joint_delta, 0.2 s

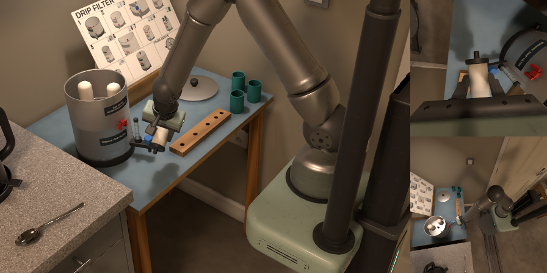R joints -8 32 3 123 -64 17 -39, 522 35 909, 32 -19 -93, 90 37 24, 41. Torso joints 574. Base. Camera -284 891 1809, 48 -63 -61, -80 -60 -1

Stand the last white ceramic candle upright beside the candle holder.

R355539381511380585667460 T499 B500500500
